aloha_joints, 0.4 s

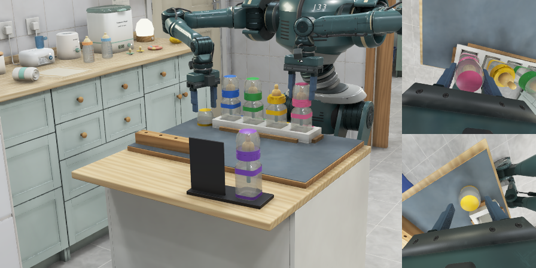R joints 89 59 -101 118 -96 80 -14, 392 -237 882, 1 1 -100, -96 27 0, 71. L joints 99 41 -97 123 -91 84 -98, 379 124 957, 11 0 -99, -1 -100 0, 57. Torso joints 374. Base. Camera 2009 925 1401, -77 -56 -30, -58 81 -4
[1.729, 0.718, -1.693, 2.154, -1.589, 1.472, -1.713, 0.52, 1.559, 1.028, -1.761, 2.066, -1.673, 1.389, -0.250, 0.64, 0.374, 0.000, 0.000, 0.000]

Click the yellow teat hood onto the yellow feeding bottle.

[1.737, 0.720, -1.696, 2.157, -1.577, 1.468, -1.712, 0.61, 1.479, 1.004, -1.804, 2.031, -1.759, 1.306, -0.242, 0.64, 0.376, 0.000, 0.000, 0.000]
